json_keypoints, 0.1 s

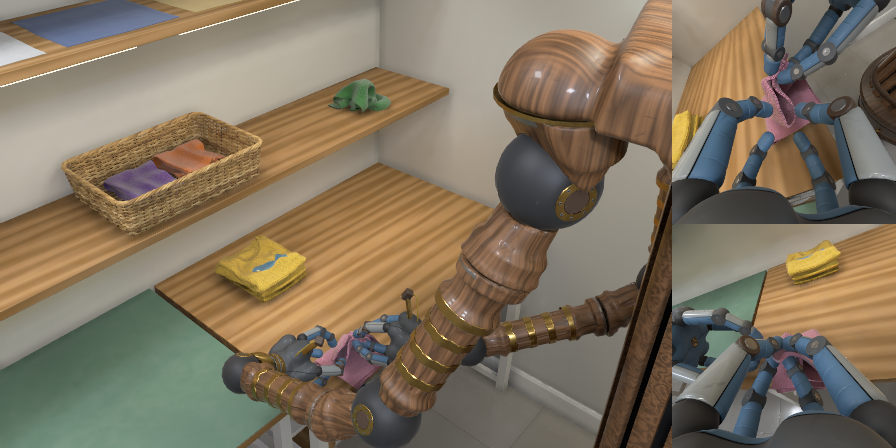R 553 69 111, 91 17 -37, -26 -46 -85, 4, tips 0 -13 180, 11 -2 179, -7 11 179, -16 1 182. L 590 151 78, 0 -87 -50, -98 -11 18, 50, tips 0 34 179, 35 0 179, 0 -35 179, -35 0 179. Base. Camera -220 915 1196, 59 -59 -55, -72 -70 -3
{"right": {"points": [443.9, 48.7, 155.5, 556.5, 74.2, 120.8, 550.2, 63.0, 100.3], "thumb": [0.0, -12.7, 179.9], "index": [10.6, -1.8, 178.9], "middle": [-7.3, 11.2, 179.2], "ring": [-16.2, 0.7, 181.8]}, "left": {"points": [589.3, 255.3, 137.5, 555.7, 147.5, 84.0, 623.9, 155.0, 71.5], "thumb": [0.0, 34.4, 179.0], "index": [34.8, 0.0, 179.2], "middle": [0.2, -34.9, 179.3], "ring": [-34.6, -0.1, 179.1]}, "base": [0.0, 0.0, 0.000]}

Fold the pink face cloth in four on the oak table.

{"right": {"points": [443.8, 48.7, 155.5, 556.0, 73.3, 119.3, 550.6, 63.9, 102.0], "thumb": [0.0, 4.7, 169.7], "index": [-10.9, 0.4, 164.6], "middle": [-0.3, -12.1, 164.1], "ring": [13.1, -0.4, 163.6]}, "left": {"points": [588.0, 245.6, 131.5, 554.5, 137.7, 78.0, 622.7, 145.3, 65.5], "thumb": [0.0, 34.6, 179.0], "index": [35.0, 0.0, 179.1], "middle": [0.2, -35.0, 179.2], "ring": [-34.7, -0.1, 179.0]}}
